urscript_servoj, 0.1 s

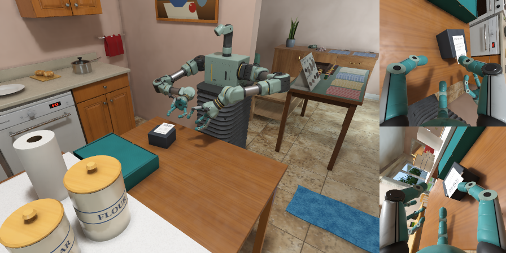R joints 69 27 -90 124 17 -96 -62, 584 -9 126, 95 28 -14, -14 0 -99, 69, tips 0 -43 147, 37 21 147, -37 22 147. L joints 104 52 -108 95 -80 40 -28, 625 183 140, 47 -59 -66, 40 -52 75, 69, tips 0 43 146, 37 -21 146, -37 -21 146. Torso joints 254. Base. Camera 1439 834 710, -66 -56 -50, -64 77 -1
servoj([1.2096, 0.4717, -1.5690, 2.1566, 0.2905, -1.6714, -1.0891]) # right
rq_move(131) # right
set_thumb([0.000, -0.043, 0.147]) # right
set_index([0.037, 0.021, 0.147]) # right
set_middle([-0.037, 0.022, 0.147]) # right
servoj([1.8125, 0.8998, -1.8791, 1.6666, -1.3947, 0.7002, -0.4854]) # left
rq_move(131) # left
set_thumb([0.000, 0.043, 0.146]) # left
set_index([0.037, -0.021, 0.146]) # left
set_middle([-0.037, -0.021, 0.146]) # left
set_torso([0.254])
set_base([0.000, 0.000, 0.0000])

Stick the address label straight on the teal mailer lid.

servoj([1.2013, 0.4563, -1.5674, 2.1604, 0.3466, -1.7306, -1.1144]) # right
rq_move(130) # right
set_index([0.037, 0.021, 0.146]) # right
rq_move(130) # left
set_index([0.036, -0.021, 0.146]) # left
